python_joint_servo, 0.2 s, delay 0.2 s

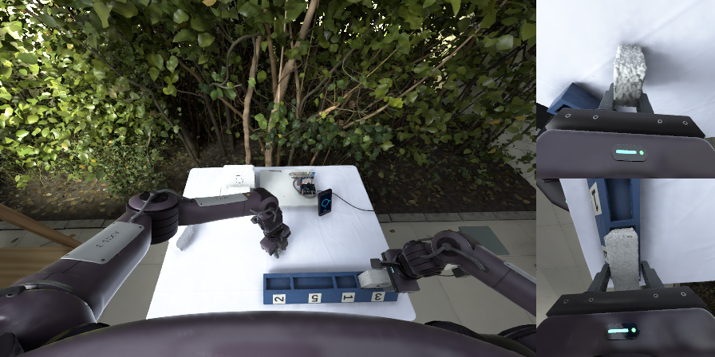R joints -30 68 -4 110 -63 -30 7, 272 -386 91, 0 0 -100, 100 2 0, 56. L joints 57 6 -101 64 -58 -8 11, 381 -48 30, -18 -19 -97, 73 -69 0, 32. Torso joints 819. Base. Camera 130 -3 803, 62 0 -78, 0 -100 0
right.servo_j([-0.519, 1.184, -0.066, 1.926, -1.092, -0.522, 0.117])
right.gripper.move(0.056)
left.servo_j([0.997, 0.110, -1.765, 1.116, -1.021, -0.145, 0.187])
left.gripper.move(0.032)
torso.move(0.819)
base.move(0.000, 0.000, 0.000)

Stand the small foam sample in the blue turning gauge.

right.servo_j([-0.715, 1.271, 0.189, 2.076, -1.162, -0.407, 0.286])
right.gripper.move(0.077)
left.servo_j([1.064, 0.158, -1.749, 1.257, -1.062, -0.123, 0.156])
left.gripper.move(0.024)
